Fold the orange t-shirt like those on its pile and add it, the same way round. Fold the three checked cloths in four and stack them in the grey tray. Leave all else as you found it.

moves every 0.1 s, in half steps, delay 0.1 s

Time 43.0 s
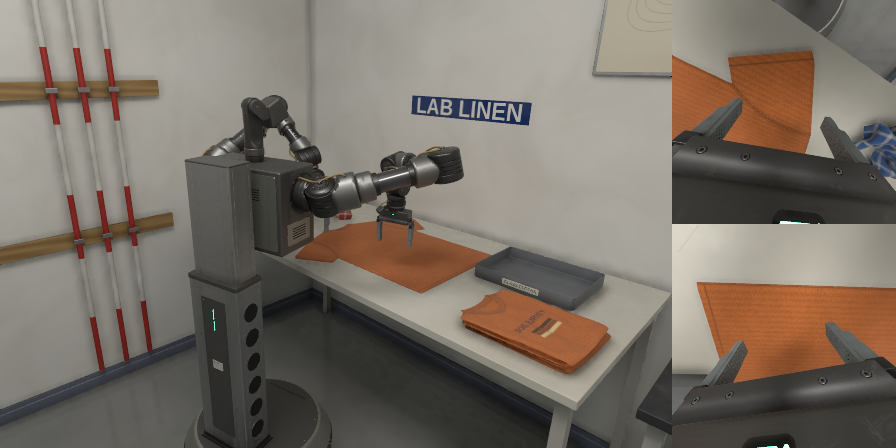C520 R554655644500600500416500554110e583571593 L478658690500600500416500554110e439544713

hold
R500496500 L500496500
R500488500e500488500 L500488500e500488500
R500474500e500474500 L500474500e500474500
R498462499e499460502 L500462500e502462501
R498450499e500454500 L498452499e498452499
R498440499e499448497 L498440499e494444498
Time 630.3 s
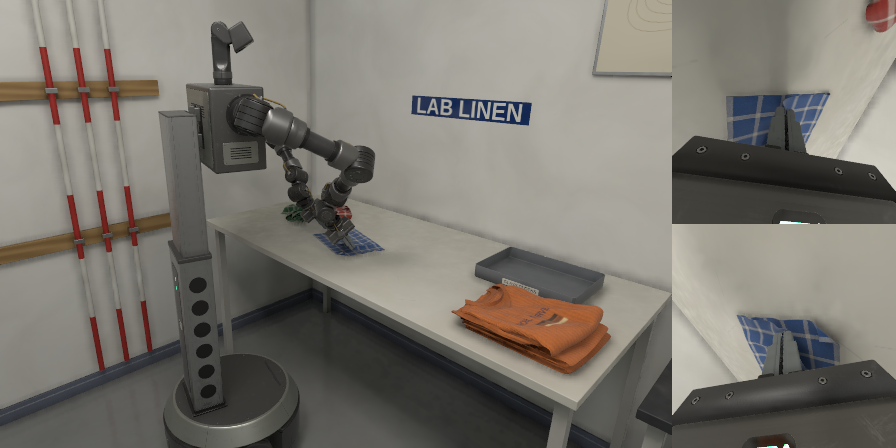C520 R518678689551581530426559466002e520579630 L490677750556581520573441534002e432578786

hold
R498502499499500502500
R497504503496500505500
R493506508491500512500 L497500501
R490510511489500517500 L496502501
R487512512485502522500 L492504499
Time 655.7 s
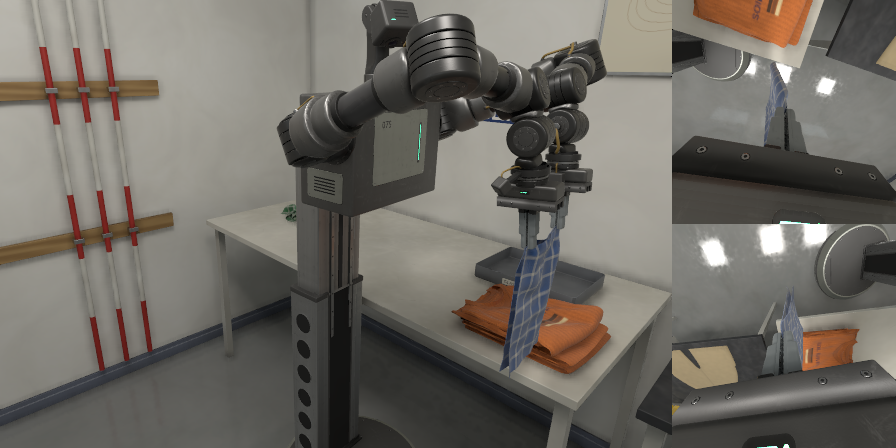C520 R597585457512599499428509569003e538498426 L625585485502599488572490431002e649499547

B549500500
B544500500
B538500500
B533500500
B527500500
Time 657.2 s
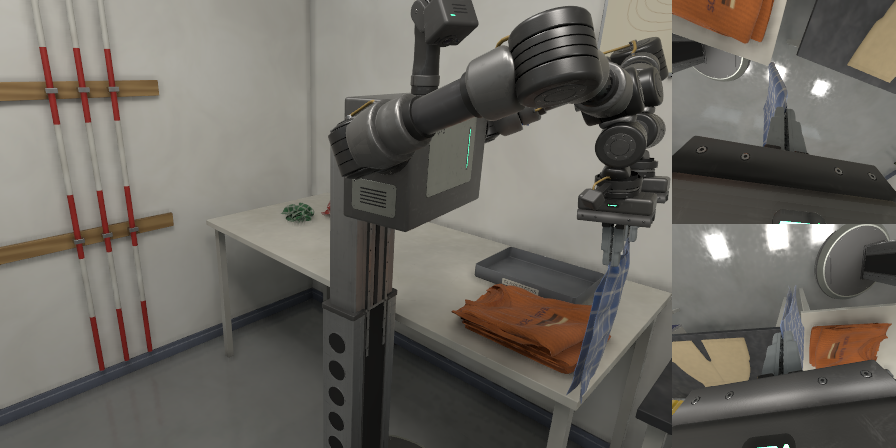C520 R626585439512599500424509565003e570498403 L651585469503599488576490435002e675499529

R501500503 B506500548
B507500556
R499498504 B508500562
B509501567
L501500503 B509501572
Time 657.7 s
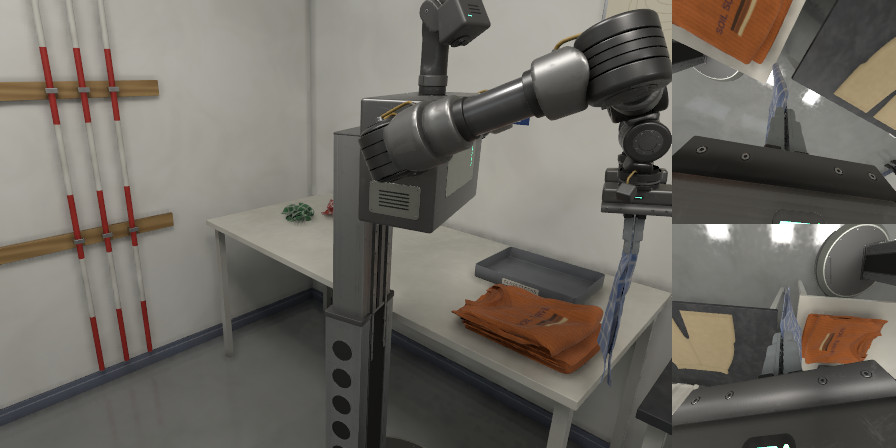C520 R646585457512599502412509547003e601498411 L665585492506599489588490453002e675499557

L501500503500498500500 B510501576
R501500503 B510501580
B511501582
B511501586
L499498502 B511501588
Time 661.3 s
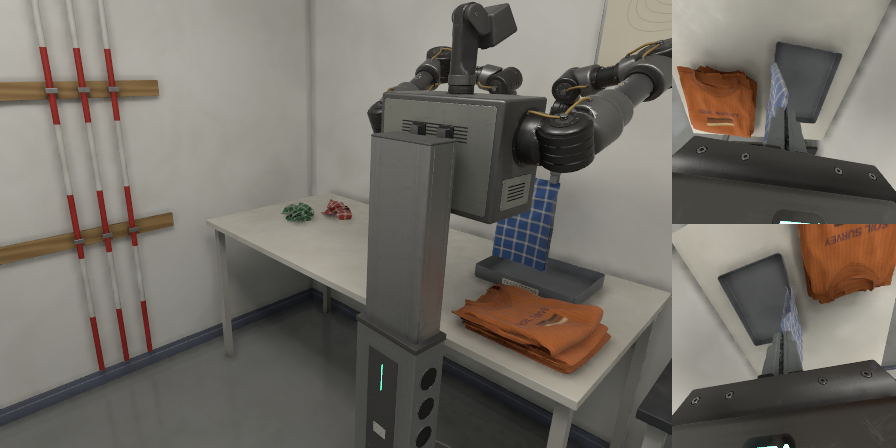C520 R668585594502599511422509438003e693499534 L644585625512599501577490562002e588499660

R516524497500496500500 L510524495500496500500
R524534498500496500500 L517534494499496502500
R530546500500494500500 L523546496499494502500
R533552503500492500500 L526552499499494502500
R531556509 L524556504498494499500
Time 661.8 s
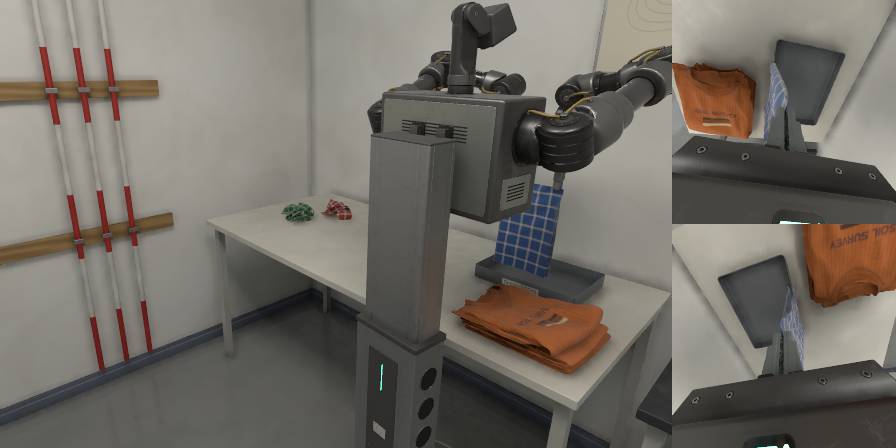C520 R672591594502599511424509436003e695503533 L646591624511599501576491564002e593504659

R529554515501494498500 L522556510498494499500
R526556522 L521554518501496498500
R525554524 L523554523
R527554525 L528554527
R528552527503500499500e498534518 L530554528501500498500e516534497
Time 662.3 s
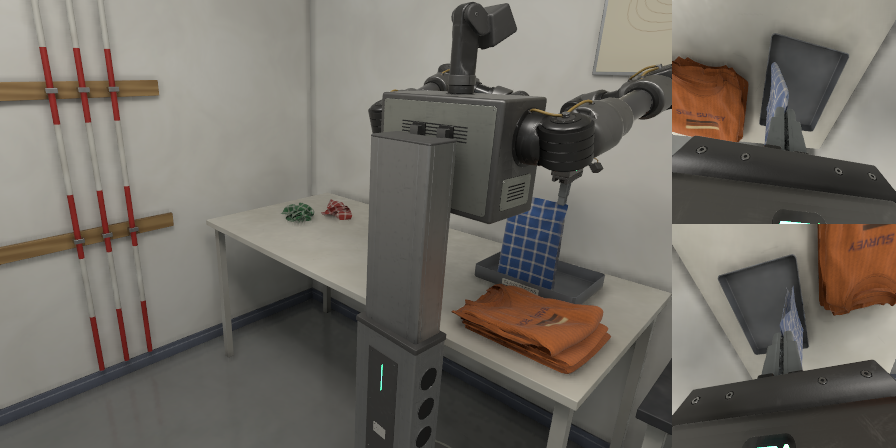C520 R680605598502599511427509433003e697515537 L653605627511599501574491567002e598516659

R530554528503500497500e494532521 L532552529503500497500
R532550529 L532550529
R532548529503500497500 L531546531503500497500
R533544533503500497500 L533544533504500495500
R534546534504500495500 L536544535
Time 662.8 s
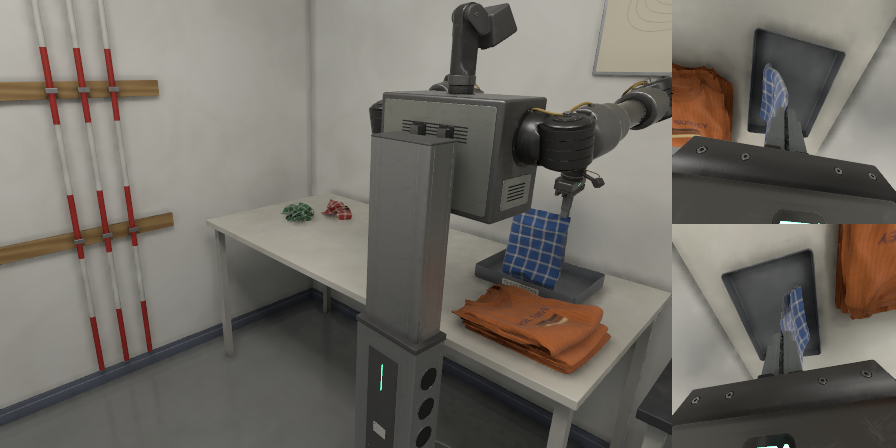C520 R687617605504599513427511433003e696523542 L660617634513599503574489567002e602524657

R536544535504500495500 L536546535504498495500
R536544535504500495500 L537544533
R536542535506500496500 L537542533504500495500
R536542535 L536542535504500495500
R537544533504500495500 L536544535504500495500
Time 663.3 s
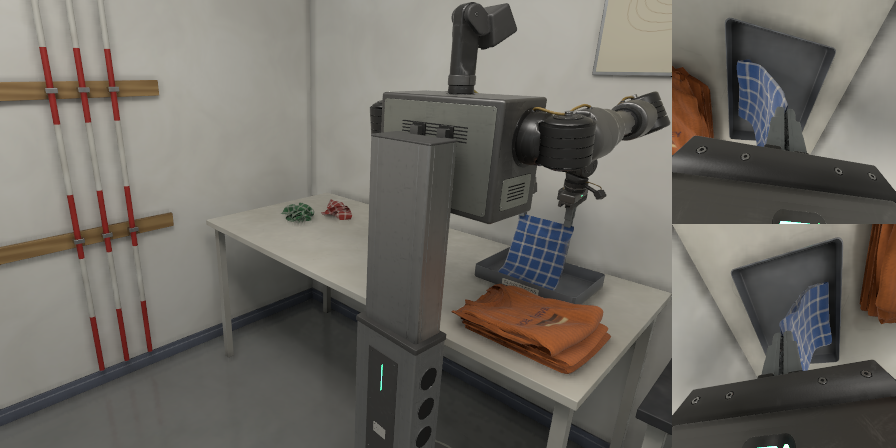C520 R695627612506599515427515433003e694530547 L668627641515599505573485567002e606531655

R534546534504500495500 L535546532504500495500
R534546534507500494500 L534546534507500494500
R534546534507500494500 L534546534507500494500
R535544532507500494500 L535544532507500494500
R533546531507500492500 L536544530507500492500
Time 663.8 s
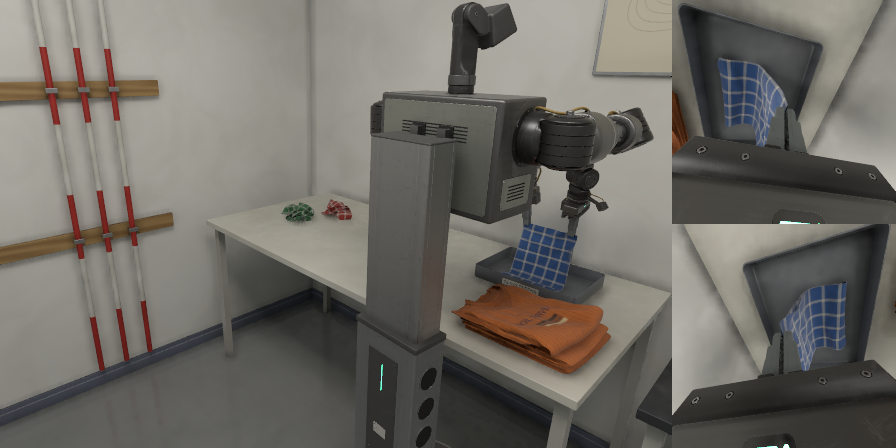C520 R704638620510598519428520434003e689541553 L677638650519598508572480566002e610540651

R533546531507500492500 L533546531507500492500
R530544528505500493500 L530544528505498493500
R527536525504500495500 L526538527504498495500
R519526518504500495500 L519526518504500495500
R512516513 L511516510
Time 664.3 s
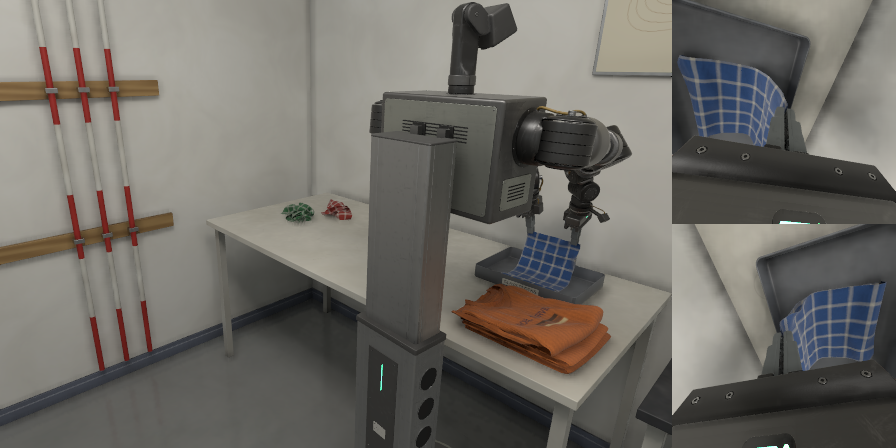C520 R712649628514596523429526435003e679555560 L685649657524596512571474565002e614552643

L505506504
hold
hold
hold
hold
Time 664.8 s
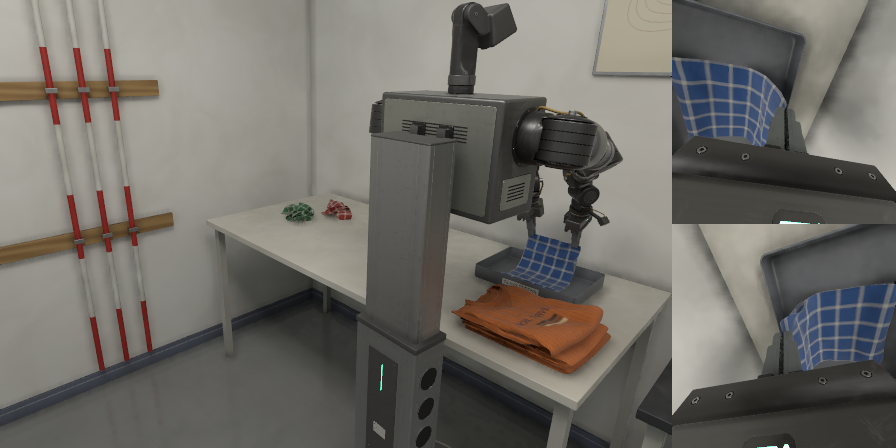C520 R713650628516596524429528435003e678557560 L686650658525596513571472565002e615553642

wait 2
R501498503 L501496503
R505494504503500499500 L504494506503500499500
R509490510503500497500 L511488510503500497500
R515486512504500495500 L515486512503500497500
R516484514504500495500 L517482513504500495500
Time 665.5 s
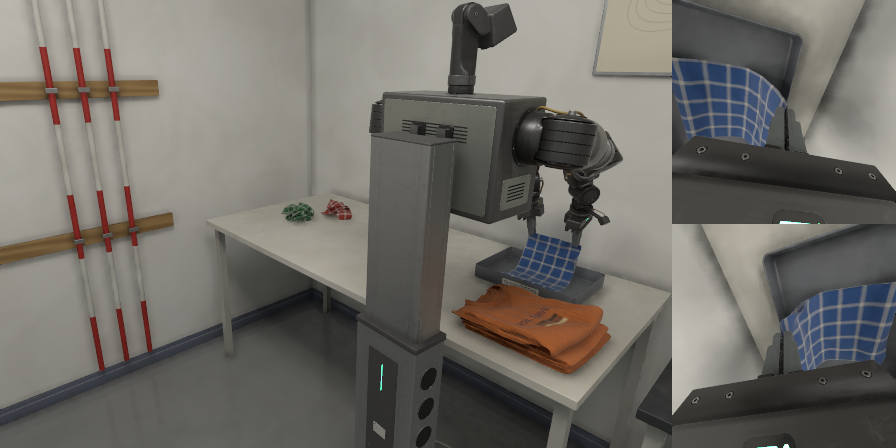C520 R714649629516596525429529436003e678556560 L687650659526596514571471564002e615553642

R516482514 L516484514504500495500
R512484513503500497500 L512486513
R507490509 L509490510503500497500
R505496504
hold
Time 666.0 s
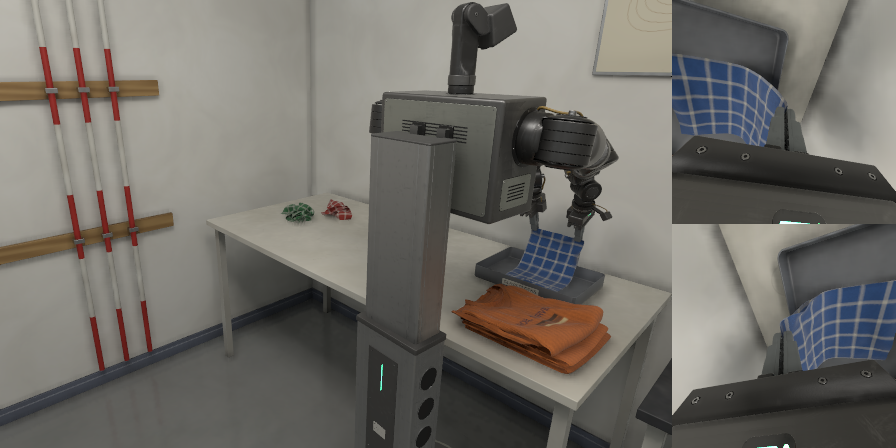C520 R717646632519594527430532436003e676556562 L690646662529594516570468564002e616552641

hold
hold
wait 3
R497502497 L497500497
R492504493501500498500 L492502493e497488508
R486506486 L484506486
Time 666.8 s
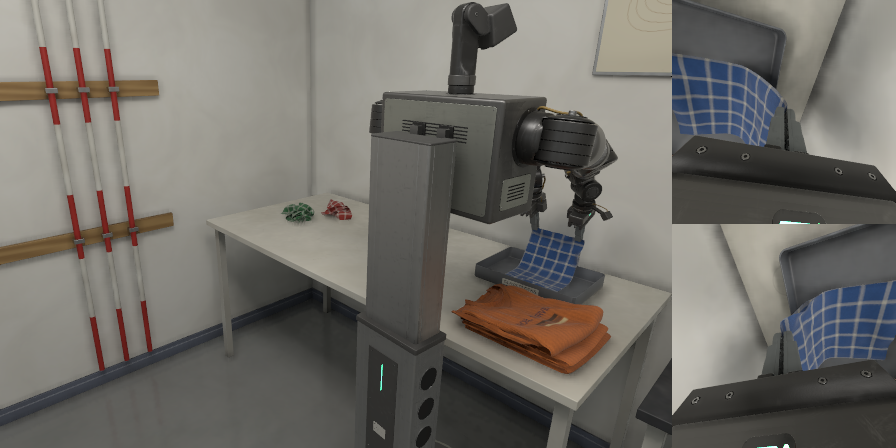C520 R717646632519594527430532436003e677556561 L690646662529594517570467564002e615551642

R478508479 L478510479
R472514473503500499500 L470514472501500498500
R467518469 L467518467e473510533
R465522468503500499500 L465520468501500496500
R465522468503500497500 L466524466501500496500
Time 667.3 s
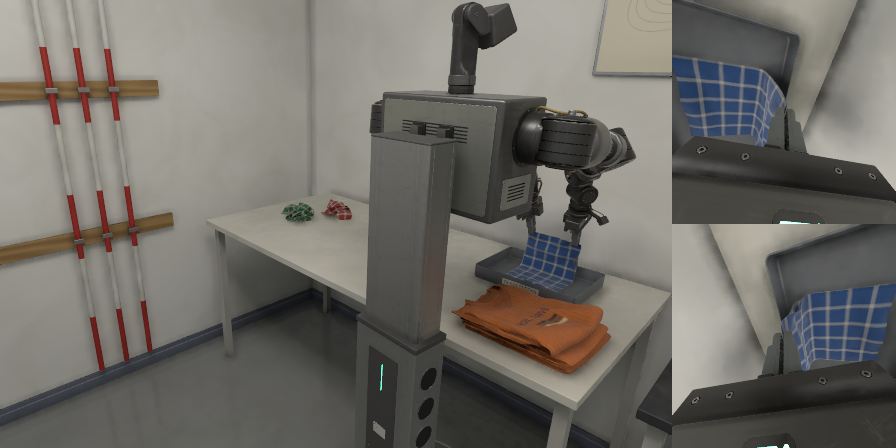C520 R711649627520594528430534437003e686553554 L684649656530594518570466563002e611551649

R465524468503500497500 L466526471503500497500
R467526469503500497500 L467528469503500497500
R467530469503500497500 L469530469503500497500
R469532469504500495500 L469532469504500495500
R468532471504500495500 L469532469
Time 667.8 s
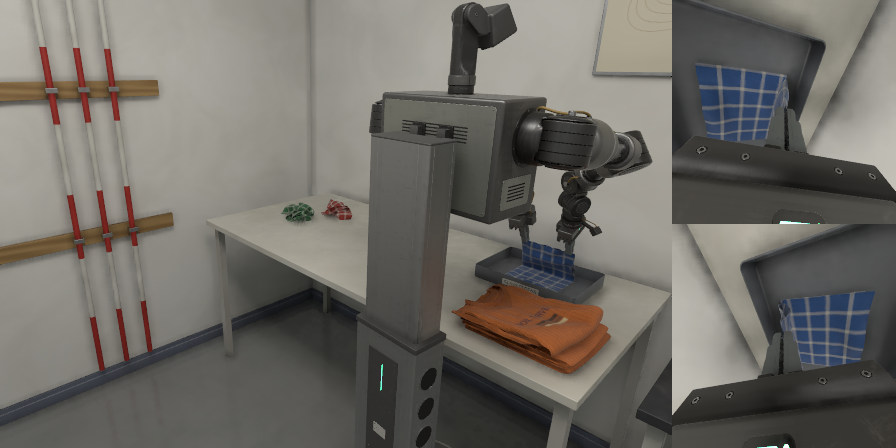C520 R704655620523593530431537438003e691554549 L677655650532593520569463563002e607554652

R468532471504498495500 L469534469504500495500
R468534471504500495500 L468532471506498496500
R471534470504500495500 L469534474506500496500
R472534473505500493500 L472532473506500496500e498522495
R470534472505500493500 L470536472507500494500e498524493
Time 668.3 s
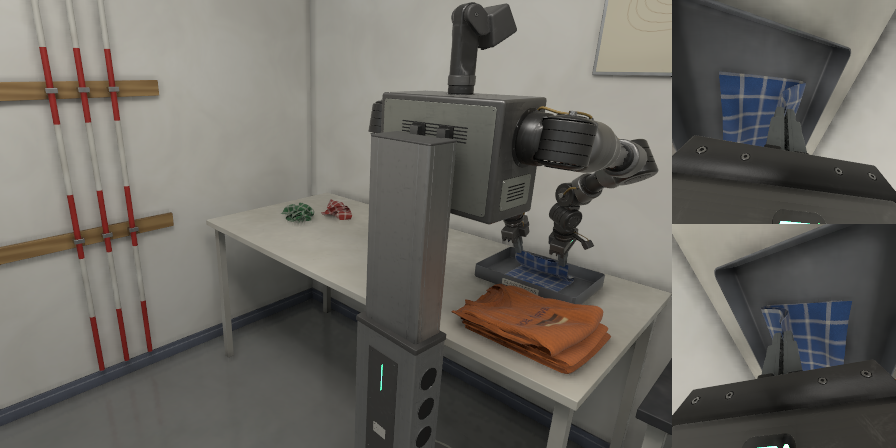C520 R696663613527590533433543439003e693561544 L669663642536590523567458561002e604561653

R469534474505500493500 L472534473507500494500
R474534473505500493500e502542477 L471534474507498494500
R477532477505500493500 L476530478506498496500e489538494
R480528480504502495500 L478528479506500496500e482544498
R486520486504500495500 L484520486505500498500e484536498
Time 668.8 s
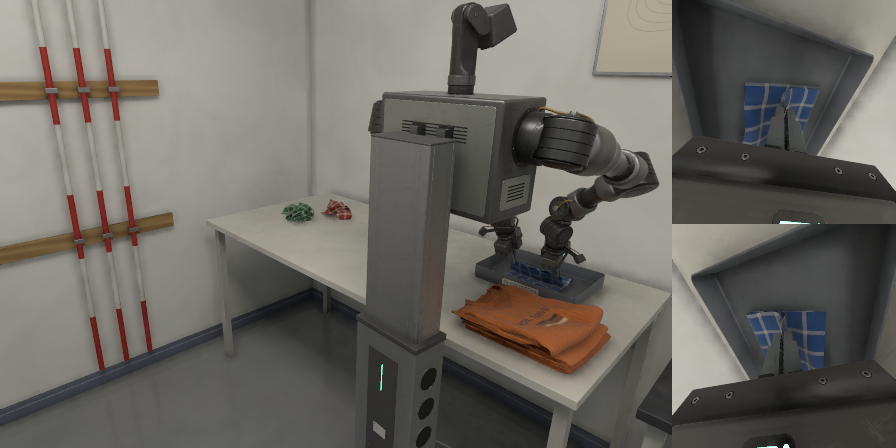C520 R690671607532587537436548441003e692569540 L663671636539588528565452559002e602568652

R488514491 L488514491503500497500
hold
hold
hold
hold
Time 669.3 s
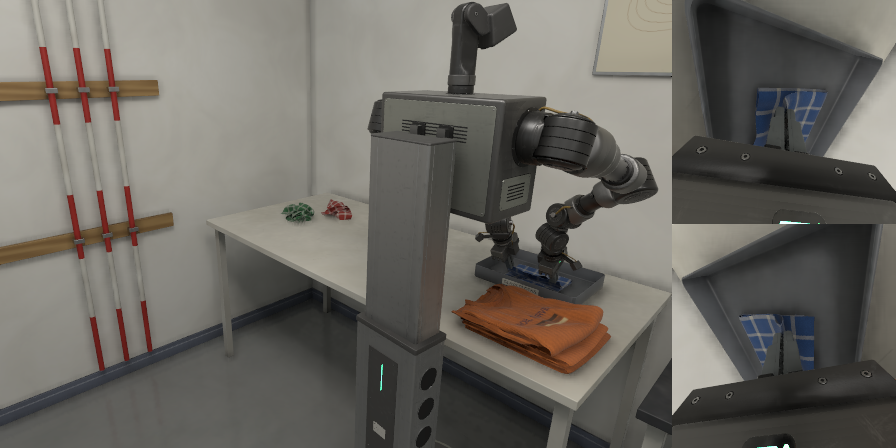C520 R688674605533586538436550441003e692570540 L661674635541586530564450559002e601571652

hold
R498500499 L499502497
R497502497
R494506493503502499500 L496506494
R491508490 L492506493503502499500
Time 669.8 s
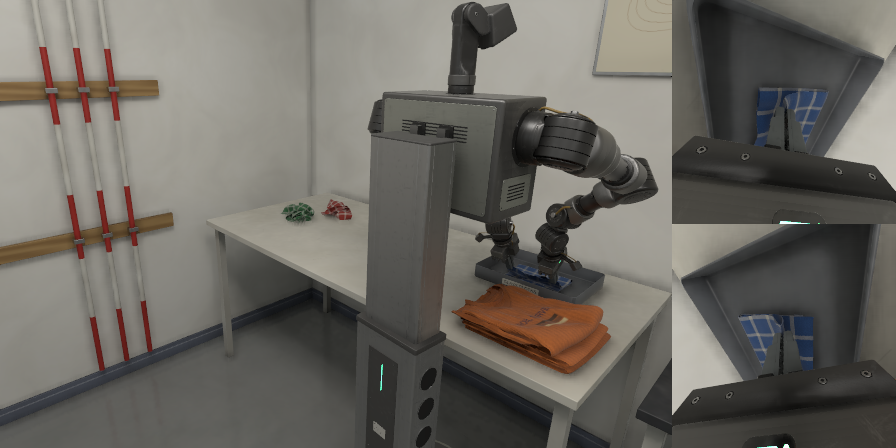C520 R687674605533586538436550441003e692570540 L661674635541586530564450559002e601571651

R489512490 L489512490
R487512489501502498500 L489512490
R487514489 L491516490501502498500
R489514490503502499500 L492516493
R492516493503502499500 L492518493503502497500
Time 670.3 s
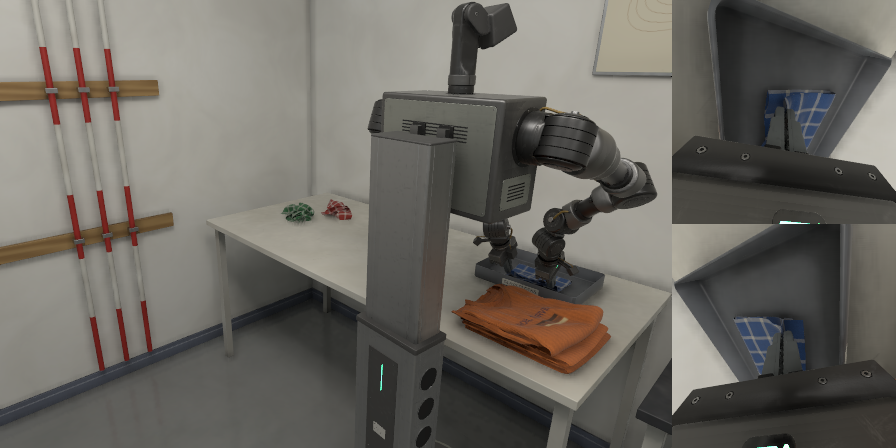C520 R685677603535586538436551443003e691573539 L658677632542586530564449557002e600573651

R492516493503502497500e495524490 L495514496e490518498
R495512496e496524488 L495512496e487518502
R497508497e499520485 L498506499501502498500e485516505
hold
L500502500
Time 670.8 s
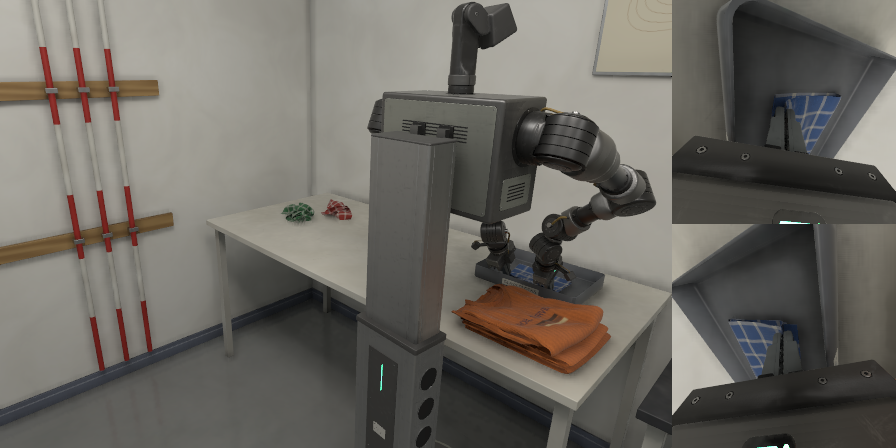C520 R683680602537585539436553444003e690578536 L657680632544585531564447555002e598578651

hold
hold
hold
R502500501500500500510 L502500501500500500510
R503500503500500500508 L503498503500500500508
R507498505 L506498507
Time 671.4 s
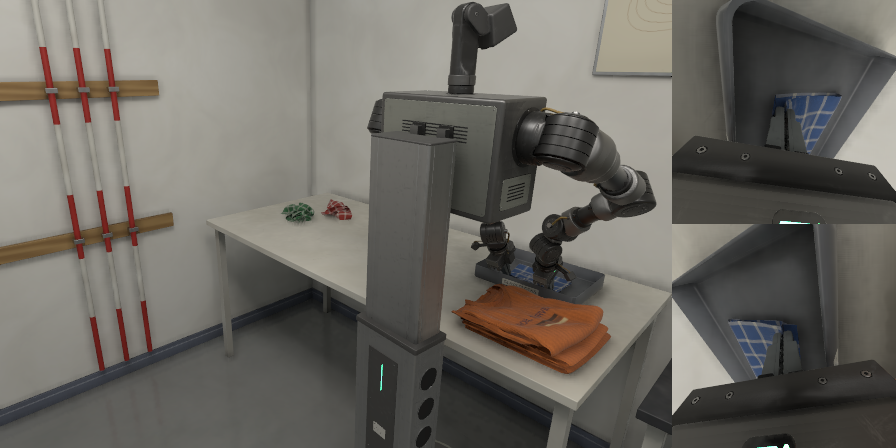C520 R684680602536585539436553444003e690578536 L658680632544585531564447555012e598578651

R508496507500500500519 L508496507500500500509
R508494507 L506494507
R505492504500500500513 L505490504500500500512
R500488500 L501486503
R497482497 L496482499
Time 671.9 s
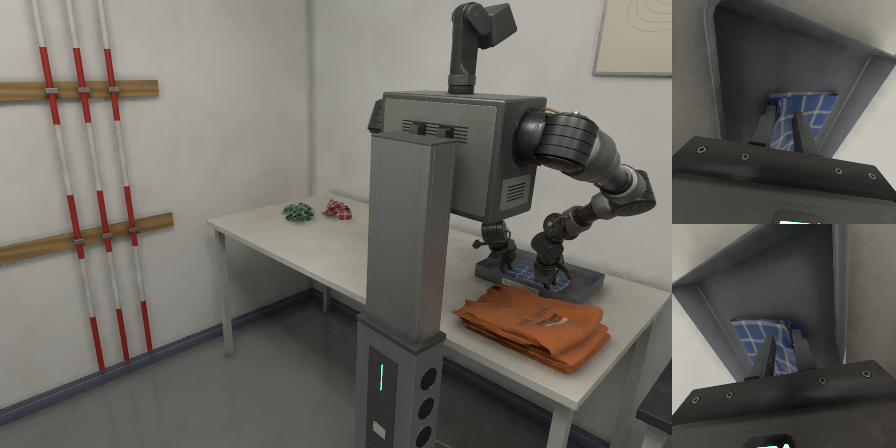C520 R685679603536585539436553444024e691577536 L659679633544585531564447555024e598577651

R493476491 L490478492
R488470487 L485472488
R485464484497500503500 L483466487497498503500
R487462484493500508503 L483462489493498508503
R491458484487500512500 L482458491488498515500
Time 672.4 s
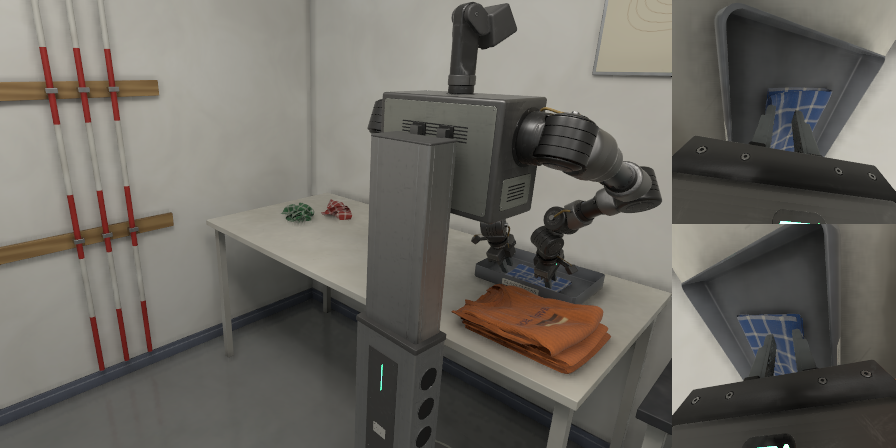C520 R683672600535585538435552444024e694574534 L656672631543585530564448556024e597573654

R494454483484500515506 L481452493485498518505e505460515
R494446481480500518500 L479446494484498520500
R497440480480498518500e519442505 L475440497484498522500
R500434477480498518500 L475434497484498522500
R502430477480498518503 L475430499484498522504
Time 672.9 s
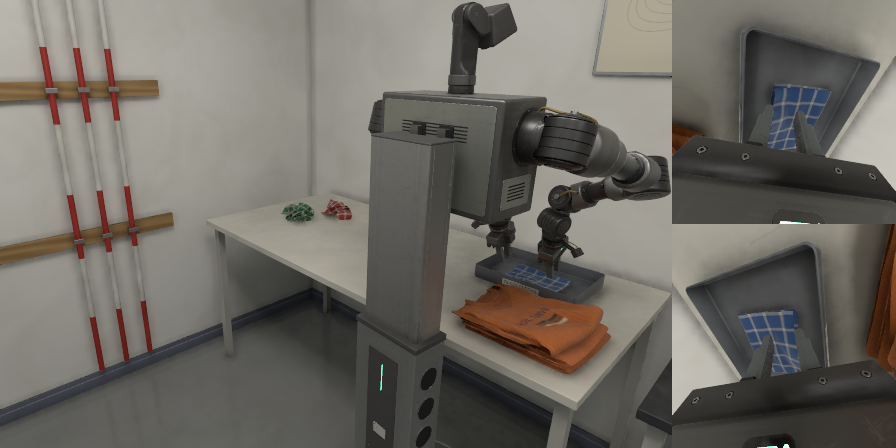C520 R681662597525593528430537438030e698566534 L652662630531593521569463562029e597566658

R501432479481500517500 L478432501484498520500
R502438482484500515500 L480438503486498516500
R503454486490500511500 L486454503490498511500
R503468491493500508500 L489470500493498508500
L496486499
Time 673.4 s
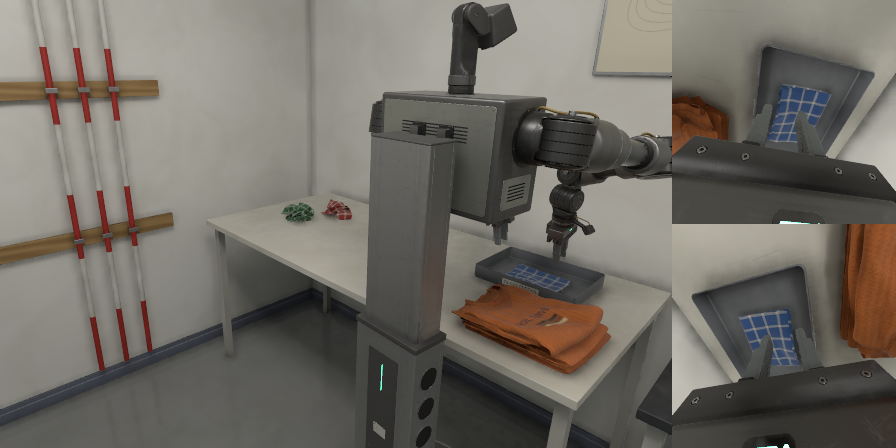C520 R682647592512598516427520434033e701553533 L647647630517598510572480566033e596554662

L498494499
R500500500
hold
hold
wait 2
B500500496
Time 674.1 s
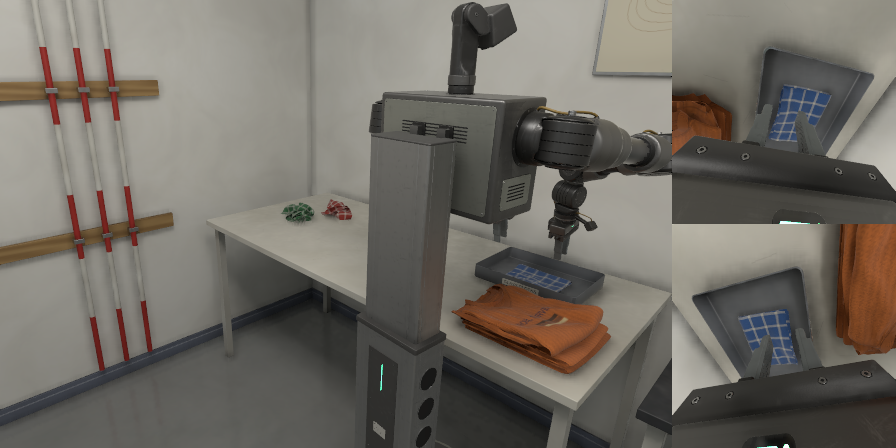C520 R682645591511598515427518434033e702552533 L646645630516598509572482567033e596553663

B499500490
B497500481
B496500474
R499498496 L501498496 B496500466
B495500459
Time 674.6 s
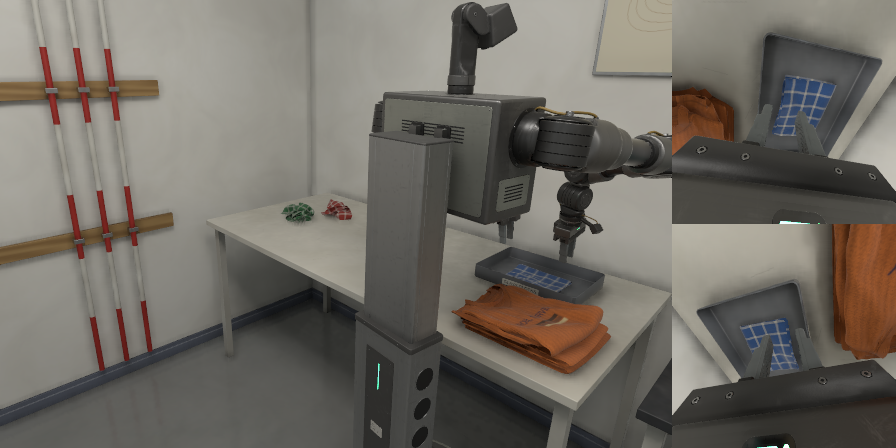C520 R685645582512598514423518439033e701552523 L652645623516598508577482562033e604553659

B494500452
R501500498 B493500446
B492500439
L499498497502502501500 B491501433
R499500496 L499498496 B490501429
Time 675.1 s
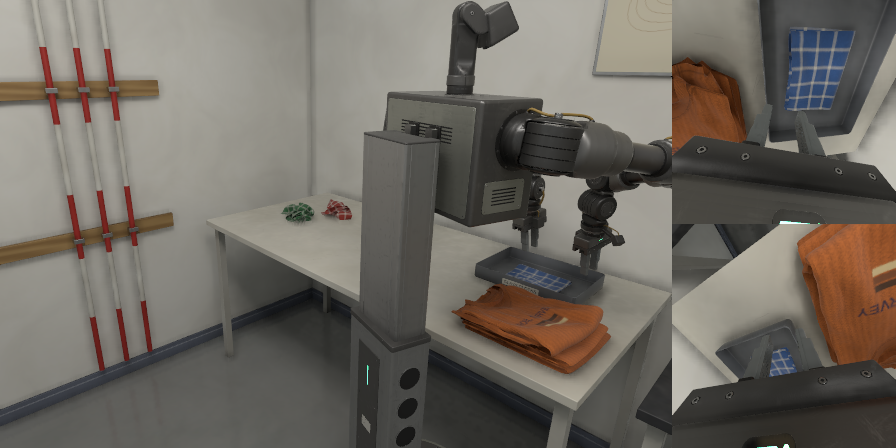C520 R690645555514598511412518456033e694552494 L667645602517598505588483545033e626553647

B490501425
L501500498 B490501422
B489501418
B488501414
B488501412
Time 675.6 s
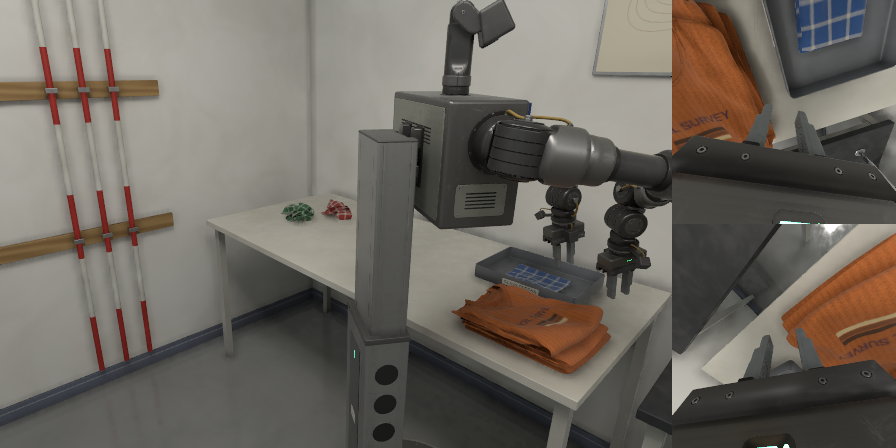C520 R689645520516598507404518479033e680552464 L678645572518598501596483521033e648553628

B489501412
B489501411
B488501410
B488501411
B488501413
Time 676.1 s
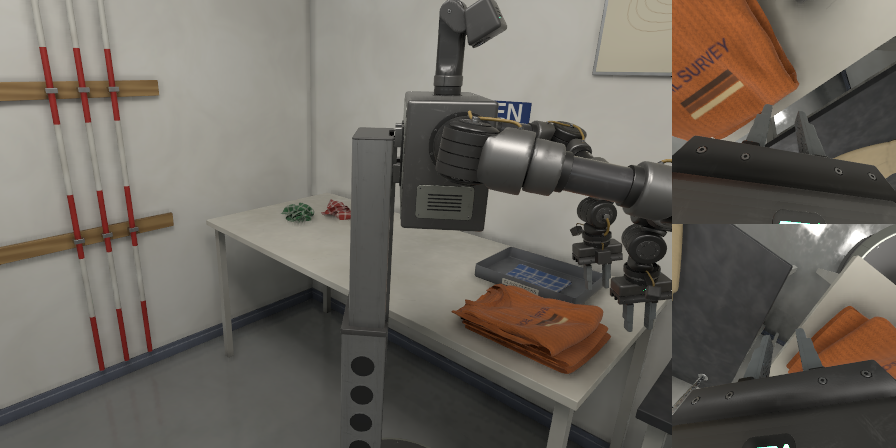C520 R673645475518598501402518513033e641552422 L681645527517598495598483486033e673553586

R498498499 B489501416
B489501418
B490501421
B490501425
B491501431
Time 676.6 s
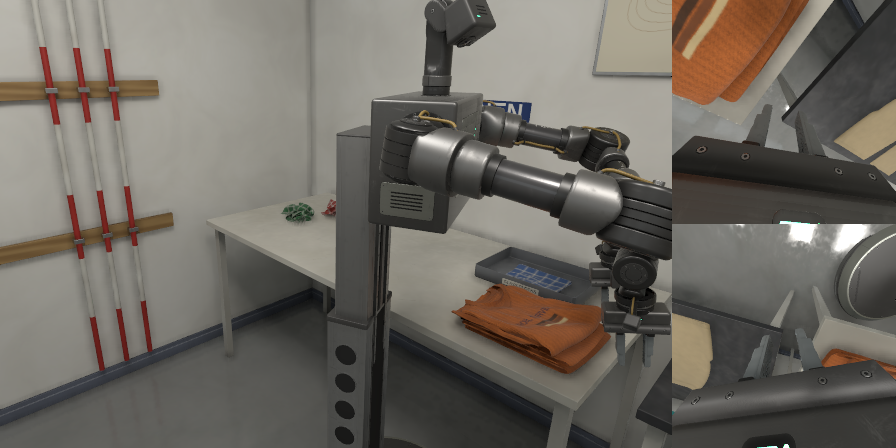C520 R651645446518598497409518538033e610552404 L672645494515598490591482462033e679553557

B492501436
R501498503 B492501440
L501500503 B493501446
R501500503 B494501453
B495501460
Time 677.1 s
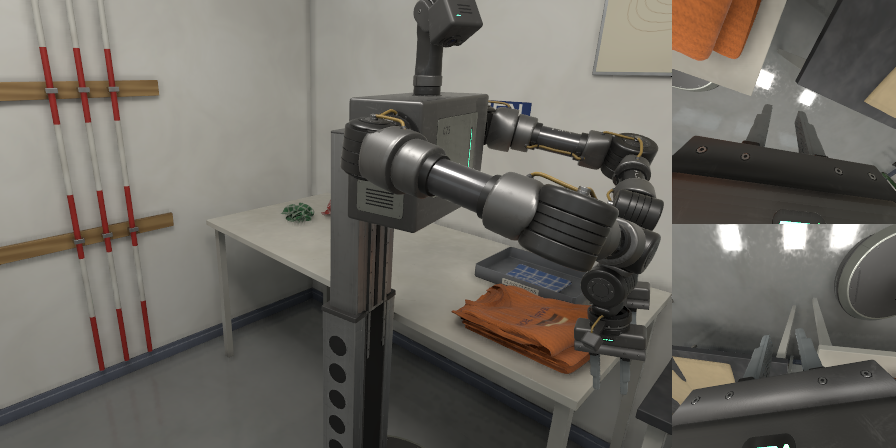C520 R627645426517598493421518558033e574552394 L658645468512598487579482442033e679553524

B496501468
L501500503 B497501475
R501500503 B498501483
R503500503 L503500503499498502500 B499500490
B498500497
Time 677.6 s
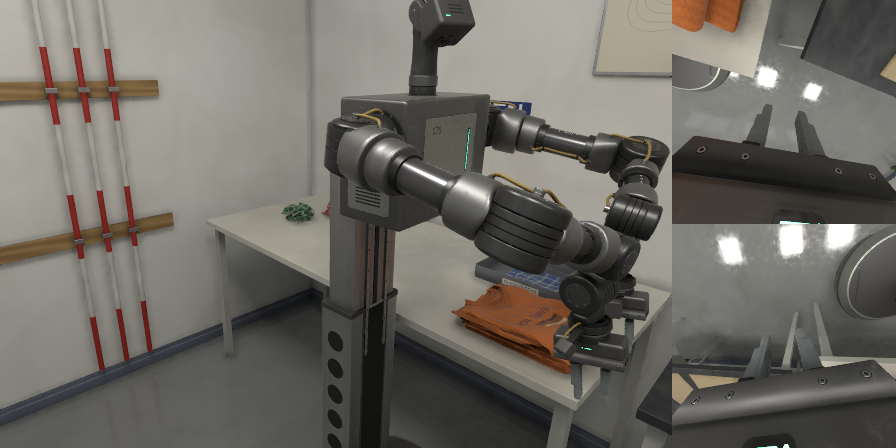C520 R617645421516598491425518564033e562552393 L651645460511598486575482436033e677553515

B494500500
B488500500
B481500501
B474500502
B468500503
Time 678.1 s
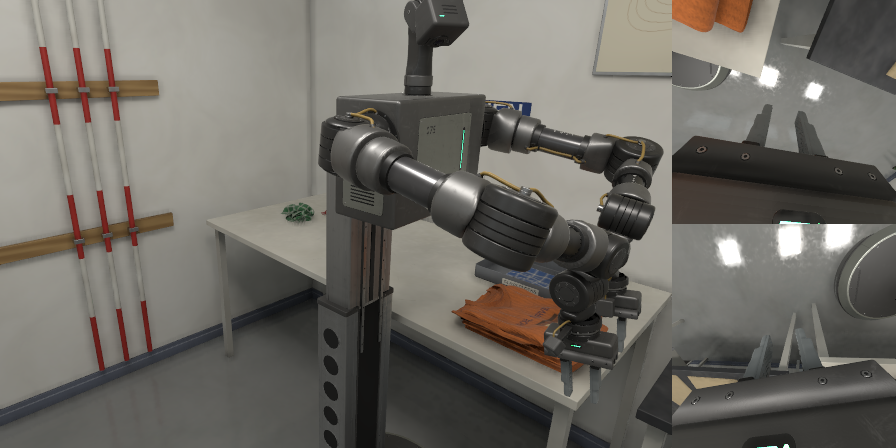C520 R613645424516598491426517565033e558552396 L648645463510598486575483436033e674553517

L497498503 B462500503
R499498502 B456500502
B449500502
B445500501
B441500501
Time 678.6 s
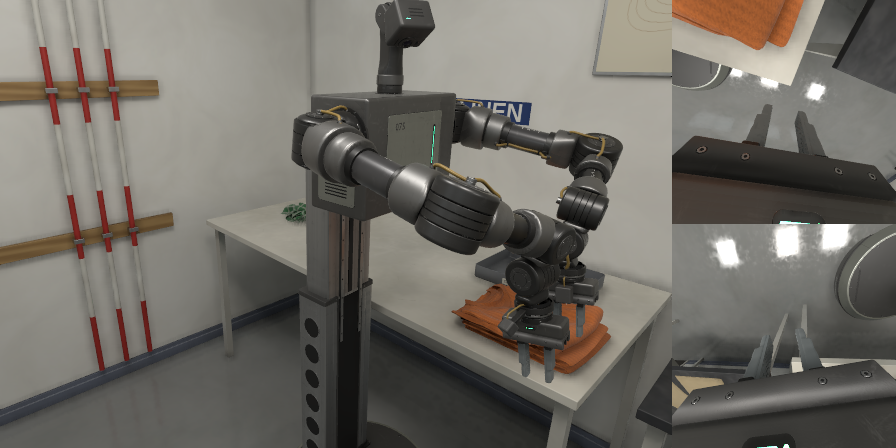C520 R596645441516598491426518564033e540552415 L630645481510598486575483436033e656553535

B436500501
B433500501
B429500501
B426500500
B424500500
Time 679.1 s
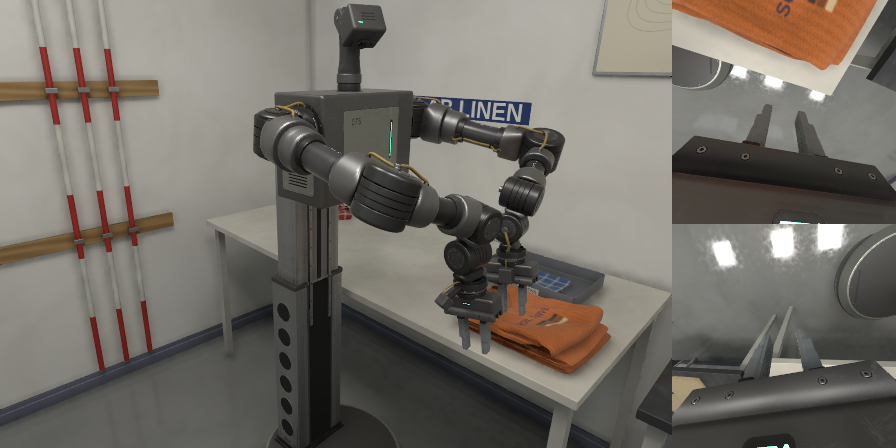C520 R571645465516598491426518565033e515552439 L605645505510598486575483436033e631553560

B423500500
B422500501
B423500500
B422500500
B423500500
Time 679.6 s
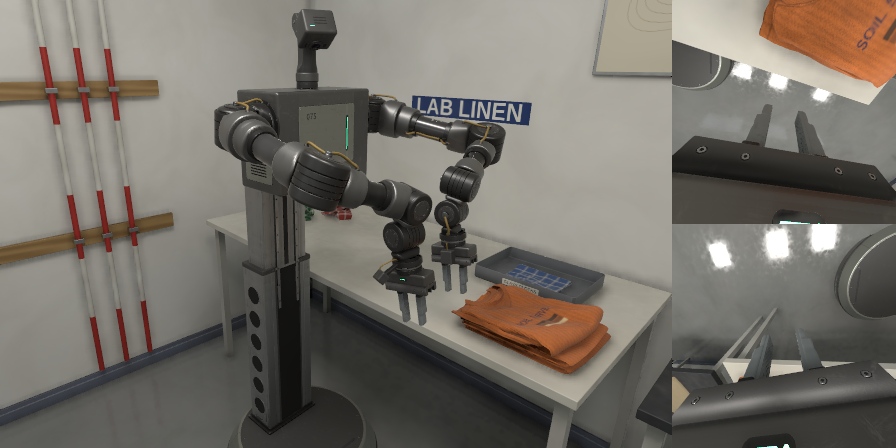C520 R545645491516598491426518565033e492552461 L579645530511598486575483436033e608553582

B425500500
B426500500
B429500500
B432500500
B437500499
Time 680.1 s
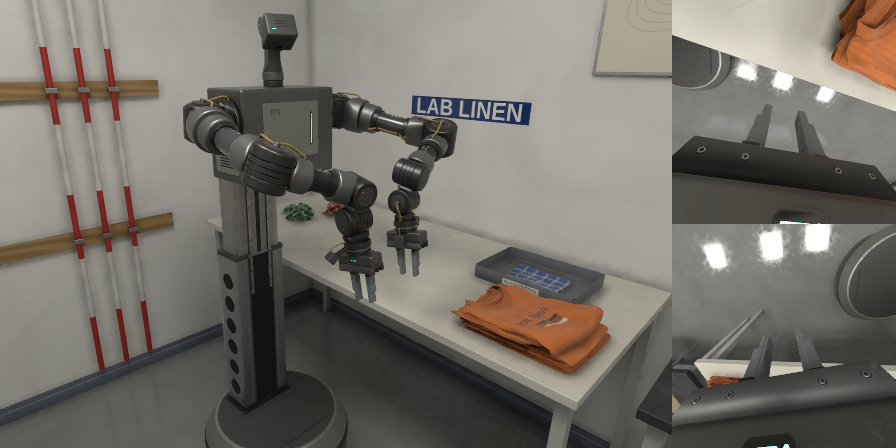C520 R515645519516598491426518565033e460552492 L549645559511598486575483436033e576553613

B441500499
B445500500
B450500500
B456500500
B462500500
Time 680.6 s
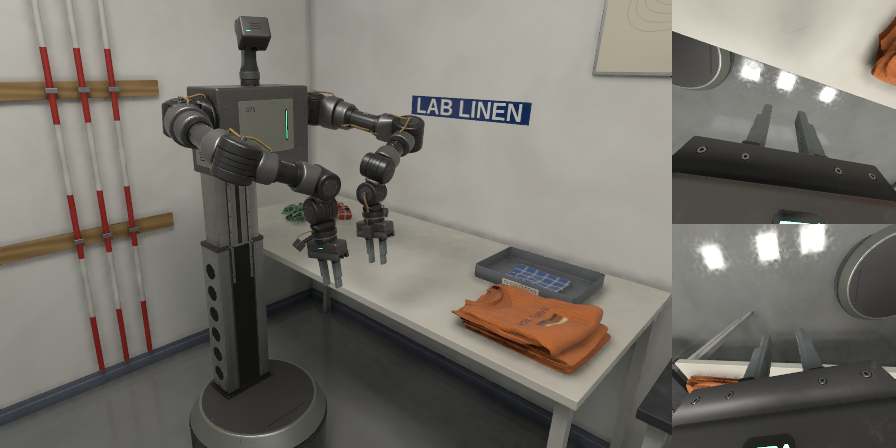C520 R497645537516598491426518565033e443552508 L531645576511598486575483436033e559553629

B469500500
B475500500
B481500500
B487500499
hold
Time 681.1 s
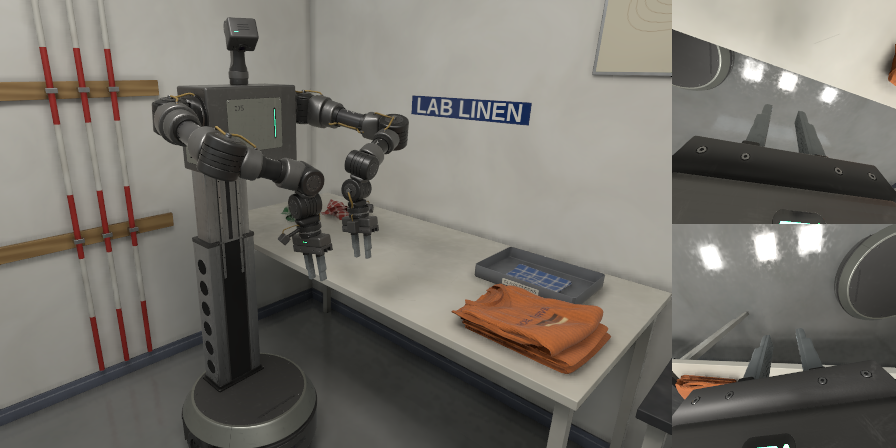C520 R487645547516598491426518565033e431552520 L521645587511598486575483436033e548553641

B499500502
B501500509
B500500517
B500500526
R501498504 L501498504 B500500535
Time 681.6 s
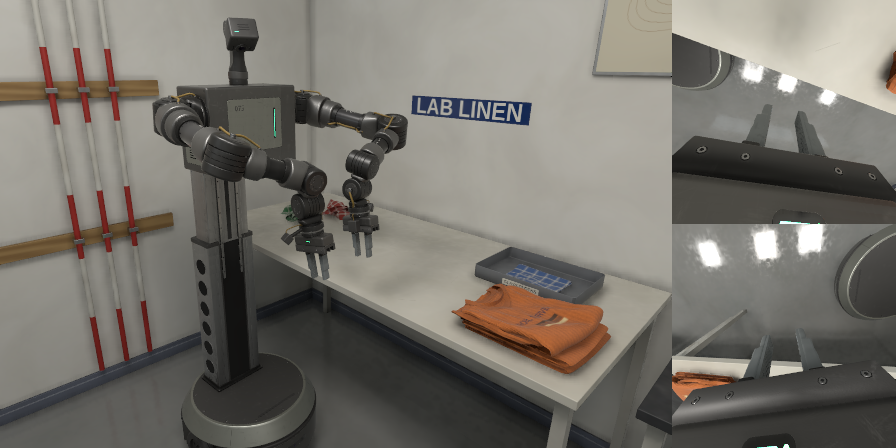C520 R491645550516598492423518561033e437552521 L524645591511598487578483439033e548553647

B500500543
R503500503 L501500503 B500500550
B500500556
L501500503 B500500563
B500500568
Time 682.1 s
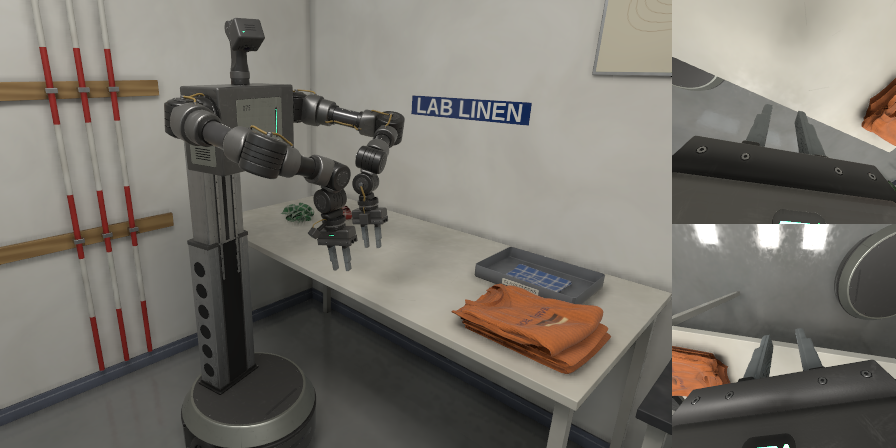C520 R507645565517598495414518548033e455552526 L533645610513598489586483452033e548553666

R499498502500498500500 B500500574
B500500578
R499498502 B500500581
B500500584
B500500587
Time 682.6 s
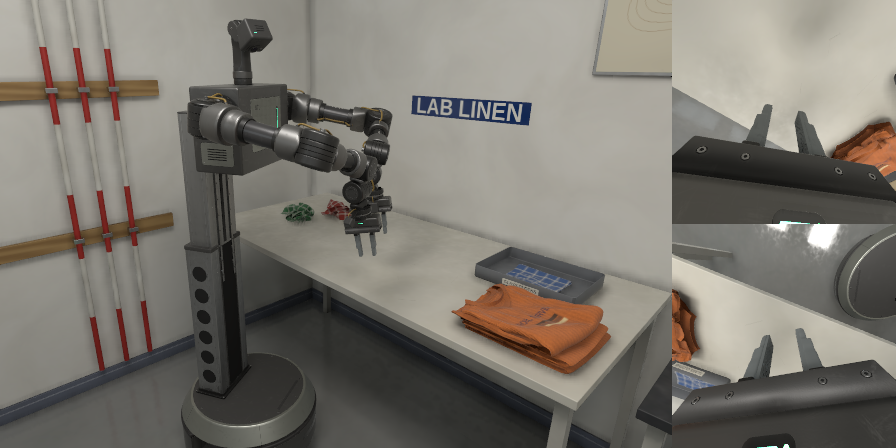C520 R528645594518598500404517523033e487552543 L540645645516598492596483477033e540553702

B499500589
B499500588
R499498502 B500500589
B500500588
R500500500 L500500500 B500500586
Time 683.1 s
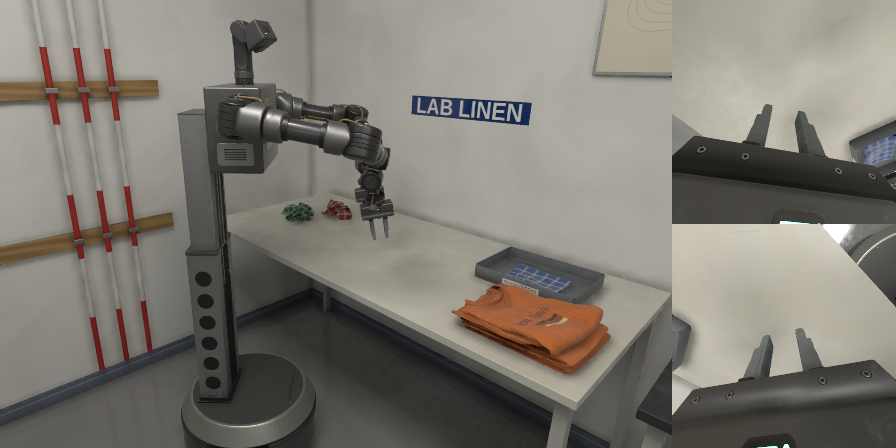C520 R542645638517598506402518489033e523552579 L536645690517598498598483511033e514553747

B500500583
B500500580
B500500578
B500500572
B500500566
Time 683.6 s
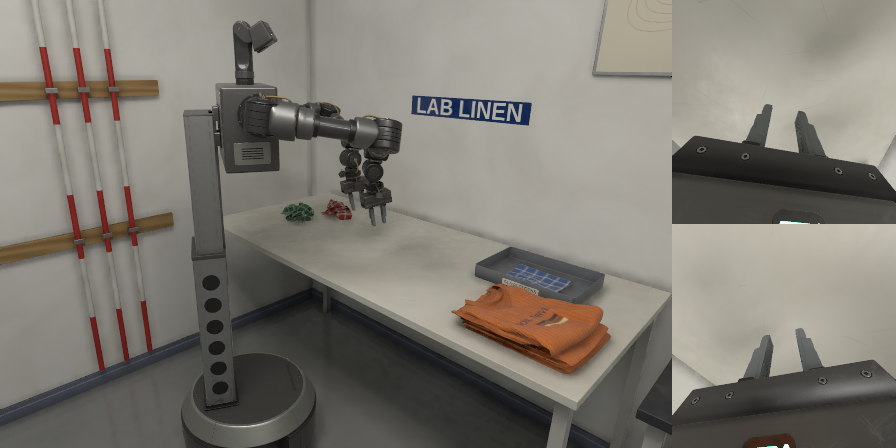C520 R541645676515598510409518462033e540552614 L521645724517598503591483538033e485553772

R501500498 B499500561
B500500554
B500500546
L501500496 B500500539
R501500496 B500500532
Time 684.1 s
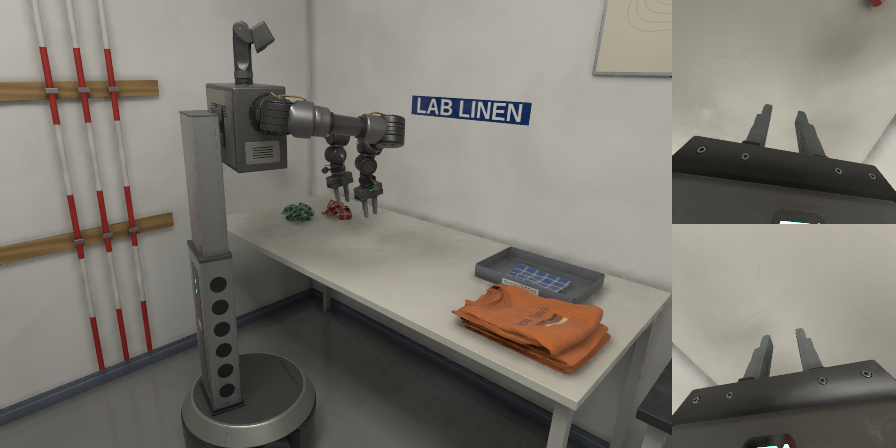C520 R536645698513598512417518447033e545552635 L508645742517598506583483553033e465553783

B500500524
B500500516
R501500498500502500500 L501498498 B500500508
hold
R501500498
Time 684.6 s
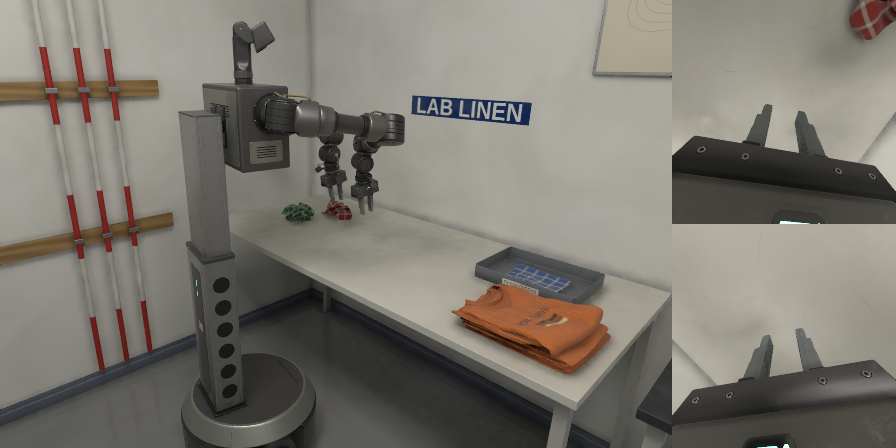C520 R533645706512598513420518442033e546552645 L502645748516598507579483558033e455553786

hold
hold
L500500500
hold
hold
